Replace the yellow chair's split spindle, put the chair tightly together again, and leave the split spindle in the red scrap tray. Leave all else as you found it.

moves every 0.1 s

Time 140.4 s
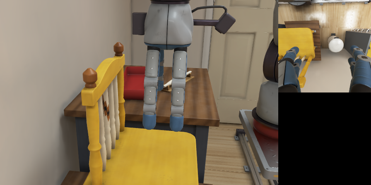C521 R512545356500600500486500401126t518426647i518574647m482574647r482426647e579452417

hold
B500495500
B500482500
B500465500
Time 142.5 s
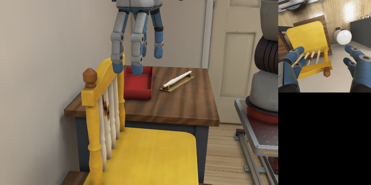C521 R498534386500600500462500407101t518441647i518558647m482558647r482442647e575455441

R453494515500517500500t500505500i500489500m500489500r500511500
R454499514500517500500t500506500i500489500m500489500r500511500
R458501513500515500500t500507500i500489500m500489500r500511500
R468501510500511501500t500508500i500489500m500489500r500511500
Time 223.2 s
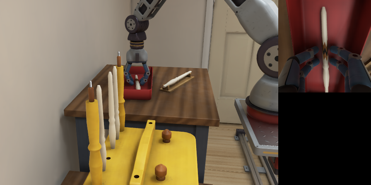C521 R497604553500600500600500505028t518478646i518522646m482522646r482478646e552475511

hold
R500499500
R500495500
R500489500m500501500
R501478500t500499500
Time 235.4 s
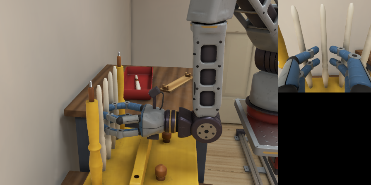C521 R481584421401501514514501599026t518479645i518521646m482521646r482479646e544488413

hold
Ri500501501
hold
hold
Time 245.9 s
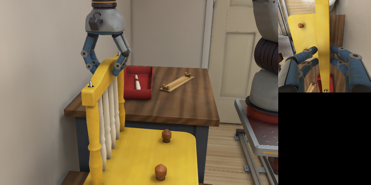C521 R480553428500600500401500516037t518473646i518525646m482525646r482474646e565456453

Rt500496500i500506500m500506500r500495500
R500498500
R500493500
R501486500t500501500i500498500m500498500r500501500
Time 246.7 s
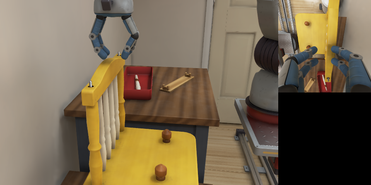C521 R487542430500600499400500506033t518475646i518524646m482525646r482475646e573453455

R545501514501483500500i500496500m500496500r500504500
R543515515500481500500t500504500m500497500r500504500
R537530514500480499500t500506498i500490497m500490497r500510497
R532540514500481499500t500500501i500499500m500499500r500501500
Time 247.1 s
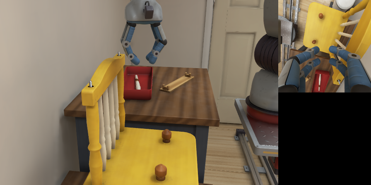C521 R504550436500600500402500479020t518481645i518517645m482518645r482482645e587448460

R528547514500481500500t500502500i500496499m500496499r500504499
R527548514500481500500t500510497i500486495m500486495r500514495
R524550513500481500500t500500501i500503501m500503501r500498501
R521551511500481500500
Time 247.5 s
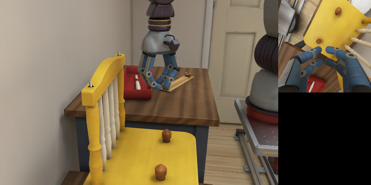C521 R514567441500600499410500456008t518486644i518510643m482511643r482489643e588448460

R518552509500481500500
R514554507501481500500m500504501
R510553505501481500500t500499500
R507549504500483500500
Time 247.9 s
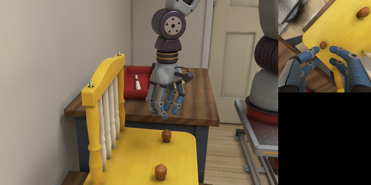C521 R520589444500600500426500433024t518480647i518520646m482520646r482480646e576451458

R505537503500487500500
R503523502500492501500
R501510500
hold
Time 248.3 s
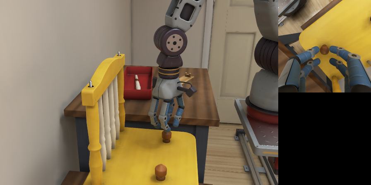C521 R521601445500600500435500424024t518480647i518520646m482520646r482480646e567455456

hold
hold
R500502500500498500500
R500505500500496500500
R500510501500493499500
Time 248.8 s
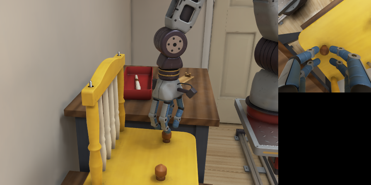C521 R521602445500600500438500422024t518480647i518520646m482520646r482480646e566456455

R500514501500491500500t500503499i500499500m500499500r500501500
R500516500500489500500t500506499i500496500m500496500r500504500
R501515500500489500500t500505500
R500512500500492500500t500504500i500496500m500496500r500504500
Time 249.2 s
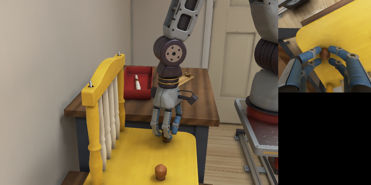C521 R522608445500600500450500413016t518485646i518517646m482517646r482484646e561459454

R500508500500495500500t500504500i500496500m500496500r500504500
Rt500505500i500496500m500496500r500504500
Ri500496500m500496500r500504500
Rt500504500i500495500m500496500r500504500
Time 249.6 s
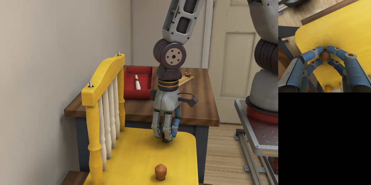C521 R522609445500600500453500412007t518489647i518513647m482513646r482488646e559460454

Rt500499500i500495500m500501500r500504500
R500499501500499500500t500499500i500501500r500505500
R500492501500496500500t500504498i500496498m500495498r500504498
R500482500500493500500t500508497i500491496m500489496r500508496
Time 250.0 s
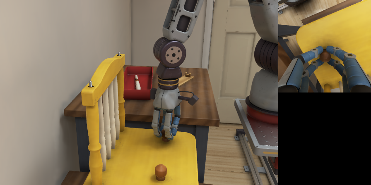C521 R522607445500600500456500410005t518491646i518511646m482513646r482491646e560459454

R499468500500488500500i500490496
R498457501500484500500m500492497
R496450502500482500500t500506498i500490496r500507497
R494447503500481500500
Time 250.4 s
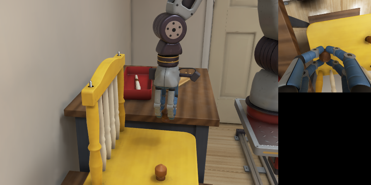C521 R520589446500600500477500403003t519492646i518510646m482510645r482492645e575452458

R492447504500481500500t500507497i500488495m500492497r500509496
R489447506500482500500t499508496i500487494m500491496r500510495
R485449507500482499500i500488495m500489496
R482450509500482499500t499507497r500510496
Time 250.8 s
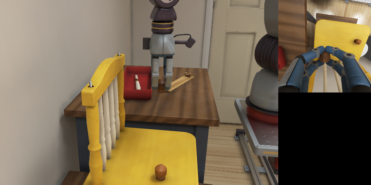C521 R515568448500600500504500400000t519494645i518508645m482509645r482492645e589448462

R480452510500481500500
R478452511500481500500
R476453512500482500500
R474456513500482500500
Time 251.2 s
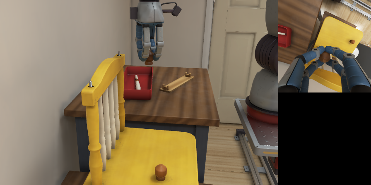C521 R506548453500600500530500405000t519494645i518508646m482508645r482492645e592447464

R469466515500482500500
R463477517500482500500
R460489519500481500500
R462497518501482500500
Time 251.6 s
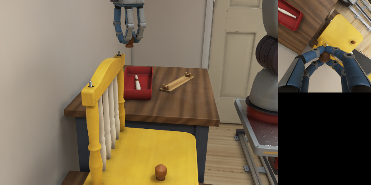C521 R493539459500600499551499414000t519494645i518508646m482508645r482492645e584449465

R472505512501485500500
R485507505500488501500
R495504501500493501500
hold
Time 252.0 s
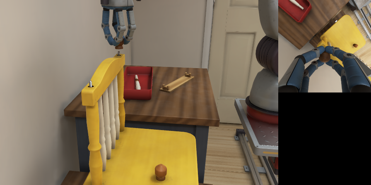C521 R485541462500600500566500424000t519494645i518508646m482508645r482492645e576451465

hold
R500502500
R499503500
R499504499500501500500
R499505499500503501500
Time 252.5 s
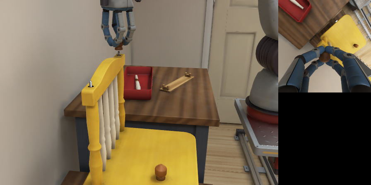C521 R485542462500600500565500424000t519494645i518508646m482508645r482492645e576451465

R500506500500507501500
R500506500500510500500
R500504500500509500500
R499503500500506500500
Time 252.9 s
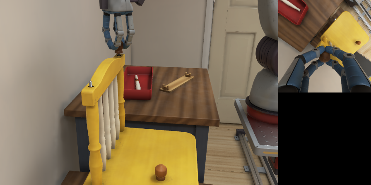C521 R485544462500600500556500417000t519494645i518508646m482508645r482492645e575451465

R500501500
hold
hold
hold
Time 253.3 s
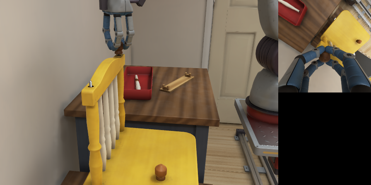C521 R485545462500600500554500416000t519494645i518508646m482508645r482492645e575452465

R500501500500504500500
R500503500500508500500
R500504500500510500500
R500504500500513500500
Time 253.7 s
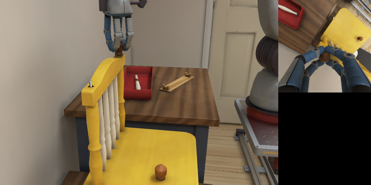C521 R485546462500600500545500411000t519494645i518509646m482508645r482493645e575452465

R499502500500528500500
R499502500500545499500
R500502500500555499500
R500502500500558500500
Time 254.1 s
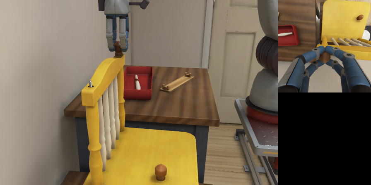C521 R485546462500600500483500401000t519494645i518508646m482508645r482493645e574452465

R500502500500558500500
R499502500500558500500
R499502500500558500500
R499502500500558500500
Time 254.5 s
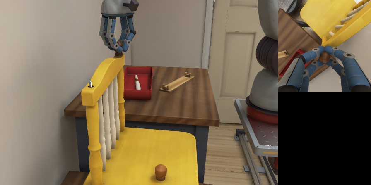C521 R485546462500600501417500445000t519494645i518508645m482508645r482493645e575452465

R499502500499558500500
R499502500499558500500
R500501500500558500500
R500501500500558500500
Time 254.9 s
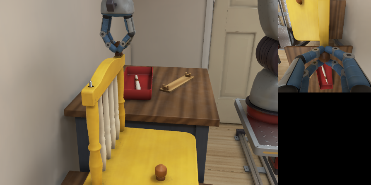C521 R485546462500600500403500523000t519493645i518508645m482508645r482493645e575452465

R499502500500558500500
R499501500500558500500
R499501499500558500500
R499501499499558500500
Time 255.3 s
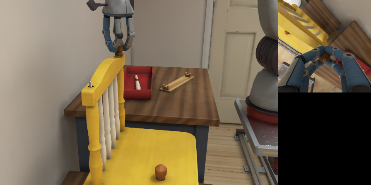C521 R485546462500600501451499587000t519494645i518508645m482508645r482493645e575452465

R499501500499557500500
R499501500500557500500
R499501500500558500500
R499501500500558500500
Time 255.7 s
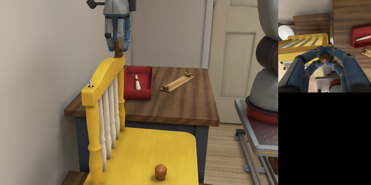C521 R485546462500600500530500595000t519494645i518508645m482508645r482493645e575452465

R499501500500558500500
R499501500500557500500
R499501500500557500500
R499501500500554500500
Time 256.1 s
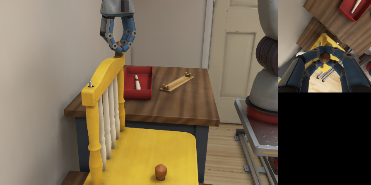C521 R485546462500600500590500544000t519494645i518508645m482508645r482493645e575452465

R499501500500535500500
R499501500500514500500
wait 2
Ri500489495m500490496
R499501500500499500500t499502499i500494497m500495498r500504498
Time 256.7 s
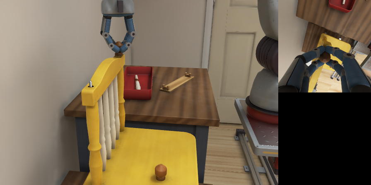C521 R485546462500600500597500524000t519494645i518508645m482508645r482493645e575452465

R499501500500498500500t499492501i500504500m500505500r500494501
R500501500500494500500t499486501i500511501m500511501r500487501
R500501500500476500500t499486501i500512501m500512501r500486501
R500500500500455500500t500491501i500511501m500511502r500490501
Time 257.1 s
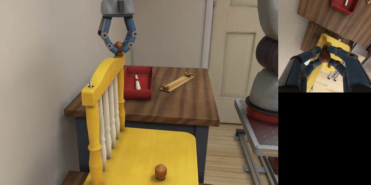C521 R485546462500600500595500530015t519484646i518515646m482515646r482485646e574452465

R500500500500444500500t500497501i500505501m500505501r500496501
R500500500500442501500i500501500m500501500
R500500500500441501500t500501500i500499500
R500499500500441500500r500501500
